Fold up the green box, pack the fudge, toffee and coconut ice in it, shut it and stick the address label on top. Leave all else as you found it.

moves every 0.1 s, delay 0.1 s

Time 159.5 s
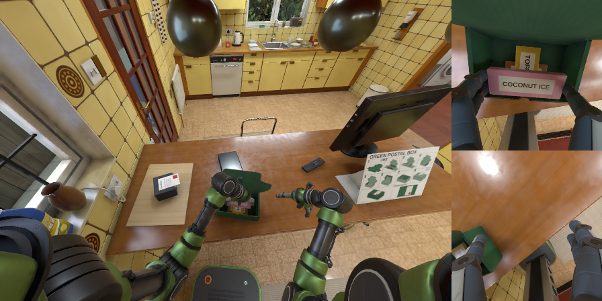C548 R577678326501599517583509445126t500425645i512574646m488574647e551659239 L512682332502599515599500485116t500567646i512433647m488433647e449658259

L500509501
L501518503501501500500
L501527505
L501530506
L500528505500501500500
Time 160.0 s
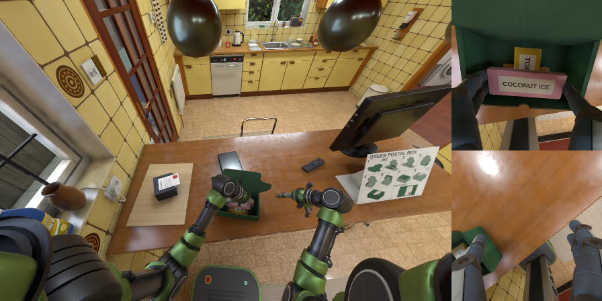C548 R577678326501599517583509445126t500425645i512574646m488574647e551659239 L513688333502599515599500484116t500567646i512433647m488433647e449658258

L500523504
L500517502
L500513502t500496501m500503501
Lt500499500i500501500m500501500
Lt500501500i500499500m500499500
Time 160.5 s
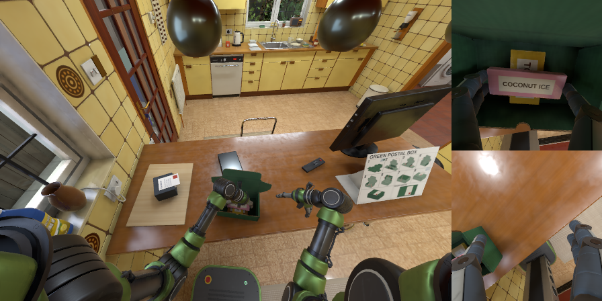C548 R577678326501599517583509445126t500425645i512574646m488574647e551659239 L513697335502599515599500484117t500567646i512433647m488433647e448658258

Lt500502500i500498500m500498500
Lt500503500i500496500m500496500
Lt500504500i500496500m500496500
Lt500506500i500495500m500496500
Lm500497500
hold
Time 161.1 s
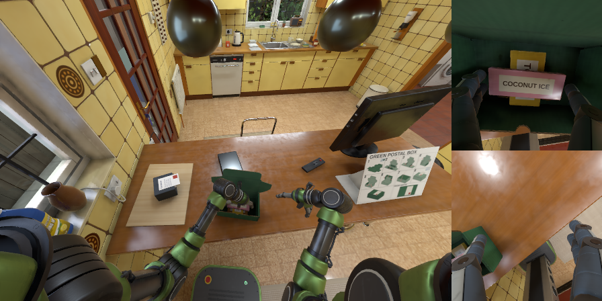C548 R577678326501599517583509445126t500425645i512574646m488574647e551659239 L513698335502599515599500484126t500573645i512428646m488428647e448658258

hold
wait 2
L499493498
L499486496
L499477495
L499473494
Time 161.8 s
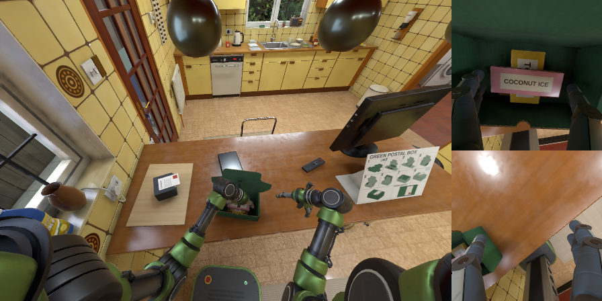C548 R577678326501599517583509445126t500425645i512574646m488574647e551659239 L513695334502599515599500484126t500575645i512426646m488426647e448658258

L499472494
L499476495
L499484496
L499491498
hold
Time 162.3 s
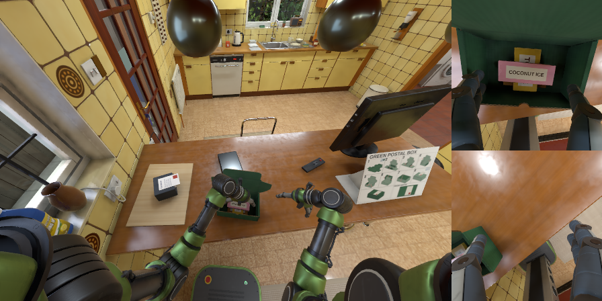C548 R577678326501599517583509445126t500425645i512574646m488574647e551659239 L513686333502599515599500484126t500575645i512426646m488426647e449658259

hold
hold
hold
R500495499e500496500 L499495499e500496500
R500488499e500489500 L499488499e500489500
R500478499e500481501 L499479499e500480500
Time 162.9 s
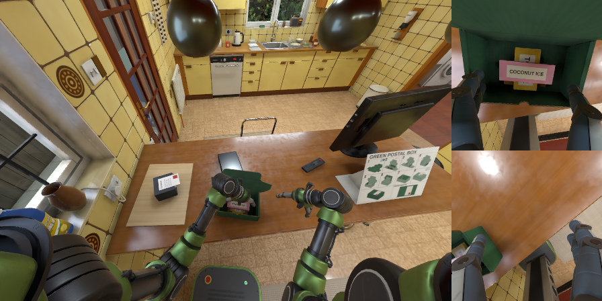C548 R577678326501599517583509445126t500425645i512574646m488574647e551659239 L513685333502599515599500484126t500575645i512426646m488426647e449658259

R499470499e501475502 L500471499e501475501
R499466499e501473502 L500467499e501472502
R499467499e501472502 L500467499e501472502
R499471499e500472500 L499470499e500472501
R499471499e500472500 L499471499e500472500
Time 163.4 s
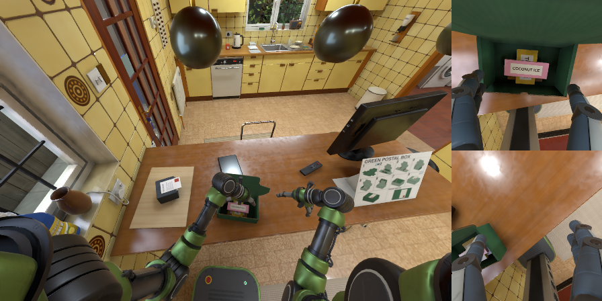C548 R577676327501599517583509445126t500425645i512574646m488574647e551660240 L513684333502599515599500484126t500575645i512426646m488426647e449659259

R499472499e500472500 L499472499e500472500
R499472499e500472500 L499472499e500472500
R499476499e499472498 L499476499e499472499
R499482499e498476497 L499482499e499476498
hold
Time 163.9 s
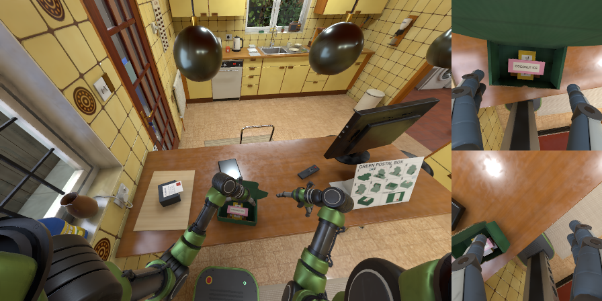C548 R577677326501599517583509445126t500425645i512574646m488574647e551660240 L513684333502599515599500484126t500575645i512426646m488426647e449659259

hold
R500498499
hold
hold
R491500503501494498500t500502501i500498501m500499500 L493498503502502502500t500498501i500502501m500501501
R482501507503486496500t500505502i500495502m500497501 L485497507503505504500t500494502i500505502m500504502
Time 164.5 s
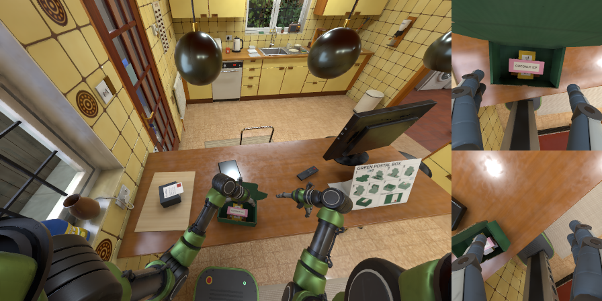C548 R577678326501599517583509445126t500425645i512574646m488574647e551659239 L513685333502599515599500484126t500575645i512426646m488426647e449658259

R470502512504477493500t500504500i500496500m500497500 L473496513506509508500t500495500i500505500m500505500
R462503516505469491500t500510500i500491500m500490500 L463495519508513511500t500492499i500508499m500509499
R456504519506464489500t500510499i500490499m500490499 L455493527511520513500t500491499i500510499m500509499
R454505521507462489500t500510499i500490499m500490499 L452492534513525512500t500490499i500510499m500510499
R454505522507461488500t500510499i500490499m500490499 L459493537515530509500t500489500i500512500m500511500
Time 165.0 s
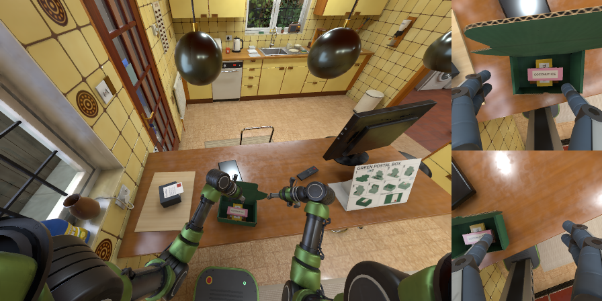C548 R564680333505597524598500480109t500437646i512562647m488563647e552659241 L500684341494596526593515467110t500564646i512437647m488437647e449658260

R455505524508461487500t500511500i500489500m500489500 L468496537515531504500t500489500i500512500m500511500
R456505527509463486500t500512500i500488500m500488500 L479499533514528500500t500488500i500512500m500511500
R458505529511467486500t500512500i500487500m500487500 L487501527512523497500t500488500i500512500m500511500
R464504527511474489500t500511500i500489500m500488500 L494501517508515497500t500488500i500510500m500511500
R473502522510481492500t500504500i500497500m500497500 L497500509t500495500i500505500m500505500
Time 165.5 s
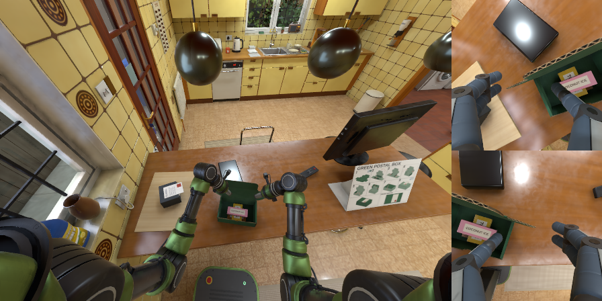C548 R547682344507592539594480529075t500453646i512546646m488546646e552659247 L490683355504589545575527439076t500547646i512455647m488453647e447657263

R483500514507489495500t500502500i500497500m500498500 Lt500496500i500504500m500505500
Rt500503500i500497500m500497500 L500499500t500498500m500502500
Rt500509499i500493500m500492500 Lt500494500i500505500m500504500
Rt500502500i500498500m500498500 Lt500499500i500501500m500501500
Lm500501500
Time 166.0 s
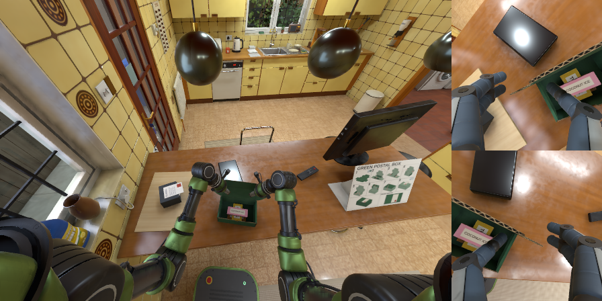C548 R541682349507588547588472539060t500461645i512539647m488539647e552659249 L489683356507588546572527436063t500540646i512461647m488459647e447657264

Rm500502500
R500505499 L499504499
R500514499 L499513500
R500522499 L499521500
R499527500 L500526501
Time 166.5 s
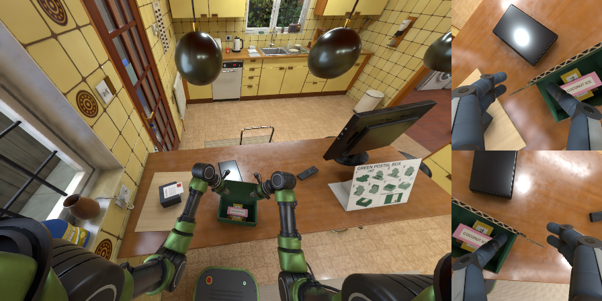C548 R541685349507588546588472539063t500459646i512540646m488540647e552659249 L489685357507588546572527436064t500541646i512460647m488459647e447657264

R499524500500502502500t500503500i500498500m500498500 L500523501499497499500t500498500i500502500m500502500
R500517500499507504500t500507499i500495500m500495500 L500516500498492496500t500493499i500505499m500505499
R501509499499513507500t500501500i500499500m500499500 L499509499497487494500t500499500i500501500m500501500
R501505498499517509500t500505500i500495500m500495500 L498505498496484492500t500495500i500504500m500504500
R501503496499518510500t500502500i500497500m500497500 L498503497496482491500m500503500
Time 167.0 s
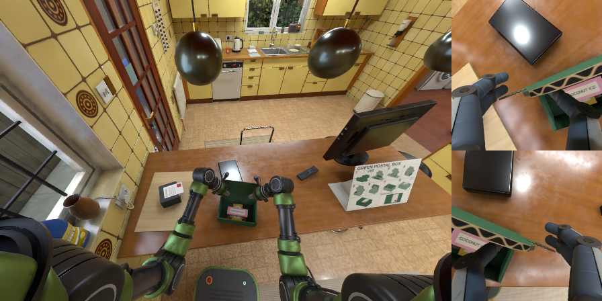C548 R541693349507589545592477531057t500463645i512537646m488537647e552659246 L489693357507589545579523443058t500537645i512463646m488462646e446658262

R500502494498519510500t500504500 L498503495496481491500i500502500m500502500
R500502494498520510500t500508498i500494499m500494499 L498503494496480491500t500493499i500505500m500506500
R499503493499521510500t500513497i500491498m500490498 L498503493496479491500t500488498i500509499m500510499
R499503494498521510500t500514497i500490498m500489498 L498503493495479491500t500486497i500511498m500512498
R499503494497520509500t500513498i500492499m500489499 L500502494495480492500t500487497i500510498m500512498
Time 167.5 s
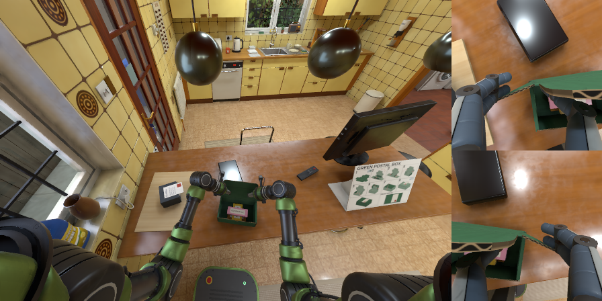C547 R542694348506591541599491505042t500471644i512529645m488532646e552659242 L488694355506591541594509466043t500529645i512470646m488467646e445658258

R499501496496517508500t500510499i500493500m500490499 L501501495494483493500t500489497i500509498m500511498
R498501497495513506500t500509499i500494500m500490499 L501501497494488496500t500492498i500507499m500511498
R498500499495509504500t500508499i500494500m500490499 L501500498494492497500t500494499i500506499m500510498
R498500500495506503500t500507498i500494499m500489498 L502500498494495499500t500496500i500505500m500510499
R498500500495504502500t500506499i500494499m500489498 L502499498494496499500t500496500i500504500m500510499
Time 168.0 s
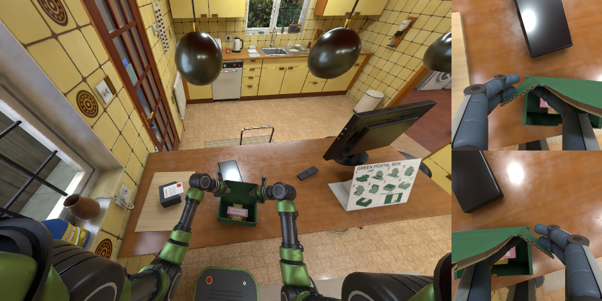C548 R541695346505594534599500486021t500484642i512519645m488524646e552659240 L488695354505594534599500484019t500515641i512482644m488476645e444659256

R497499499494503502500t500505499i500495499m500489498 L503499498494497500500t500496500i500504500
R496499499495502502500t500504499i500496499m500490498 L503499498494497500500t500496500i500504500m500510498
R496499498496501501500t500504500i500496500m500490498 L503499497495498500500t500496500i500504500m500510498
R495499497497501501500m500490498 L503499496t500496499i500504499m500511497
R495499494498502501500t500503500i500497500m500490498 L503499494498499500500t500496499i500504499m500511497
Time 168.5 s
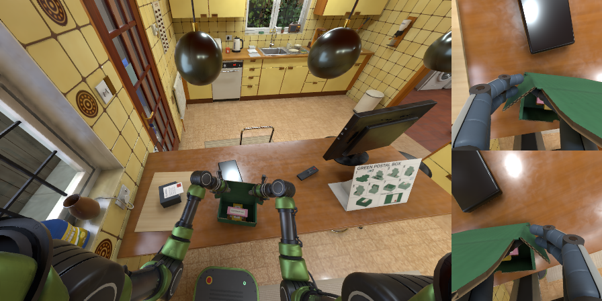C548 R540695346504596527598501482009t500490641i512512644m488520646e552659243 L489695353504596527599499489010t500511642i512487644m488480646e445658259

R494499493499503501500t500503499i500497499m500489497 L504499492499497499500t500496499m500511497
R492499493500505501500t500503499i500496499 L505499492499495499500i500503500
R492499495500506502500t500503500m500490498 L505499493499494499500
Lt500498500m500509498
Rt500502500i500497500m500492498 Lt500497500i500503500
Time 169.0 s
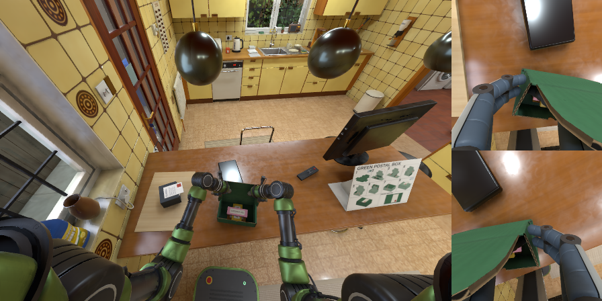C548 R538695344504597525597503476001t500494641i512510644m488514646e552659241 L491695351504597525600498494002t500507641i512491644m488485645e445658257

Rt500503499i500495499m500492497 Lm500508498
Rm500492497 Lt500497499i500504499m500508497
Rt500504499i500494498 Lt500496499i500505499m500509498
Rm500491497
Li500506498m500509497
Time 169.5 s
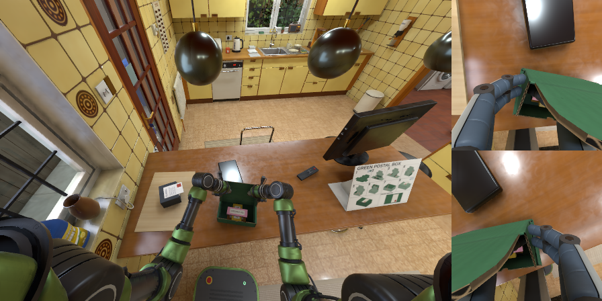C548 R538695344503597525597503475000t500495641i512510644m488513646e551659241 L491695351504597525600497496000t500505642i512491644m488486646e445659257

Ri500494498 L501499499t500496498m500510497
Lt500495498i500507498
Rt500504498i500493498
hold
L501499499
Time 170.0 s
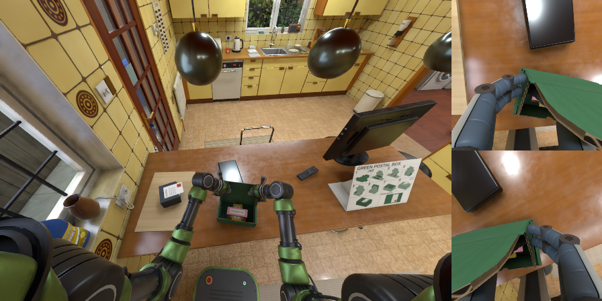C548 R538695344503597525597503475000t500495642i512509645m488513646e552659241 L491695351504597525600497496000t500505642i512491645m488487646e445659257

R497501494505499499500t500506497i500492497m500490496 L502501495505501499500t500493497i500508497m500510496
R496504487512499498500 L502503488512501498500
R495507481518499497500 L501507482519501497500t500492497i500509497m500511496
R495510478521500496500i500491497m500490497 L500509479522500496500t500493497i500510496
R495512478523500496500 L499511479523500496500
R496513480523500497500m500491497 L499513481523501497500
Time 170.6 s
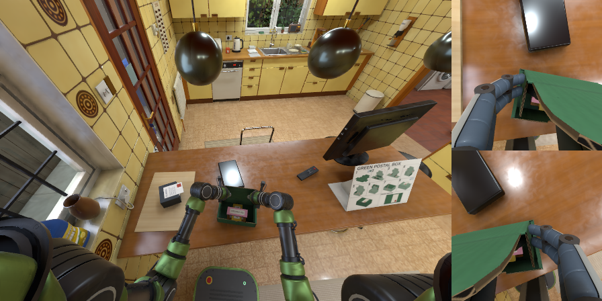C547 R537696341506591540597505475000t500495641i512510645m488512646e552658228 L491696347506591540600495495000t500504642i512490645m488488646e441659245

R496515482523499497500 L499515483523501497500i500512495
R496516483523499497500i500490496 L499516484523501497500
R496518484523499496500 L499517485523501496500
R497519485523499496500 L500518486523501497500
R498519487521498494500t500505498i500489496 L499518489522502499500
